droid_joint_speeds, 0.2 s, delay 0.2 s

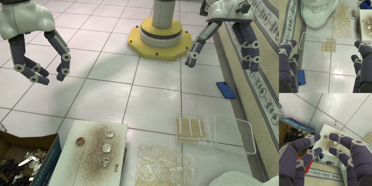R joints 63 29 -38 65 52 -93 -100, 947 -436 397, 15 11 -98, -46 89 3, 28, tips 29 -29 233, 29 25 233, -29 25 233, -29 -25 233. L joints 29 -8 -12 107 -10 -99 98, 826 198 405, 52 0 -85, 0 -100 0, 202, tips 29 117 235, 29 -117 234, -29 -117 234, -29 117 234. Torso joints 256. Camera 1375 -85 806, -67 -4 -74, -9 100 2

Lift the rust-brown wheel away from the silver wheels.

[0.31, -0.45, 0.11, -0.80, -0.23, 0.18, -0.42, 0.82, 0.000, 0.000, 0.000, 0.000, 0.000, 0.000, 0.000, 0.000, 0.000, 0.000, 0.000, 0.000, 0.01, 0.00, 0.00, 0.01, 0.00, -0.01, 0.00, 0.00, 0.000, 0.000, 0.000, 0.000, 0.000, 0.000, 0.000, 0.000, 0.000, 0.000, 0.000, 0.000, -0.004]
